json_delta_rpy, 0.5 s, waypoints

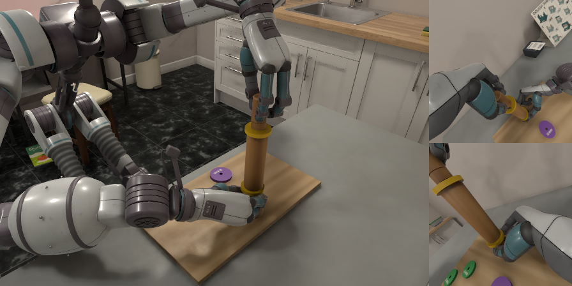R 825 -22 883, -15 87 -46, 98 17 0, 11, tips 24 37 153, 27 80 155, 9 56 79. L 823 -14 1109, 0 2 -100, -93 37 1, 19, tips 21 -37 153, 34 -77 155, 8 -75 154. Camera 1159 -514 1411, -56 62 -55, 73 68 2

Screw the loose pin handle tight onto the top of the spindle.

{"right": {"position": {"x": 0.1, "y": 1.1, "z": 1.4}, "rotation": {"roll": 0.0, "pitch": 0.1, "yaw": 0.1}, "grip": 0.00, "thumb": {"thumb_x": 5.3, "thumb_y": 29.7, "thumb_z": -10.8}, "index": {"index_x": 1.6, "index_y": -31.1, "index_z": -12.9}, "middle": {"middle_x": 0.0, "middle_y": 0.0, "middle_z": -0.1}}, "left": {"position": {"x": 0.0, "y": -0.7, "z": -2.1}, "rotation": {"roll": -0.8, "pitch": 0.3, "yaw": -51.1}, "grip": 0.03, "thumb": {"thumb_x": 2.9, "thumb_y": -30.6, "thumb_z": -10.9}, "index": {"index_x": -3.2, "index_y": 18.0, "index_z": -6.1}, "middle": {"middle_x": -0.4, "middle_y": 12.8, "middle_z": -5.9}}}
